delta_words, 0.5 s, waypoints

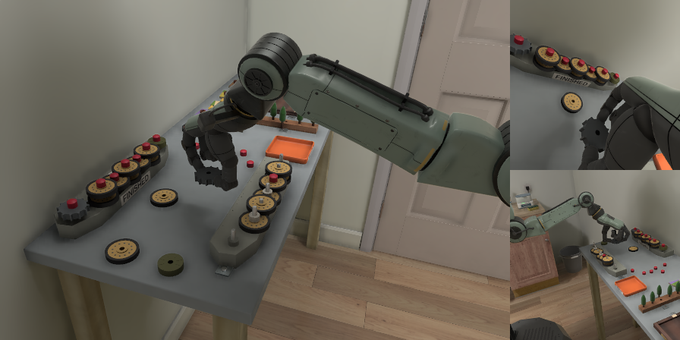R -67 391 630, 0 100 1, -64 -1 77, 26, tips 22 25 129, 22 87 131, 8 54 76, -14 51 68. Base. Camera 1198, 2 51 86, 100 -3 0

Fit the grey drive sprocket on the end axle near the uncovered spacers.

R right 38 down 2 near 97 ccw 15 close 16t500504499i501494498m500499501r500500500
